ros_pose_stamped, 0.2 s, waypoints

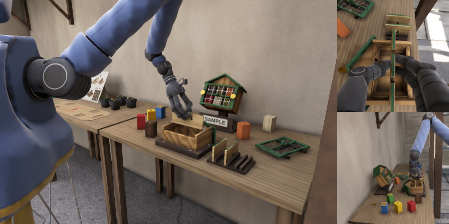R 387 -644 162, -34 -46 -82, -83 55 4, 3, tips 0 -13 176, 15 12 178, -15 12 178. Base. Camera -648 -688 480, 95 12 -28, 13 -99 -1
pose: {position: {x: 0.3875, y: -0.6441, z: 0.1618}, orientation: {x: 0.455, y: -0.838, z: 0.125, w: 0.273}}
gripper: {position: 0.0027}
thumb: {thumb_x: 0.0000, thumb_y: -0.0135, thumb_z: 0.1760}
index: {index_x: 0.0152, index_y: 0.0117, index_z: 0.1781}
middle: {middle_x: -0.0152, middle_y: 0.0118, middle_z: 0.1781}
base: {forward: 0.0000, left: 0.0000, turn_left: 0.000}

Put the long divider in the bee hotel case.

pose: {position: {x: 0.3862, y: -0.6447, z: 0.1573}, orientation: {x: 0.457, y: -0.838, z: 0.120, w: 0.272}}
gripper: {position: 0.0000}
thumb: {thumb_x: 0.0000, thumb_y: -0.0002, thumb_z: 0.1703}
index: {index_x: 0.0152, index_y: 0.0016, index_z: 0.1741}
middle: {middle_x: -0.0152, middle_y: 0.0016, middle_z: 0.1741}
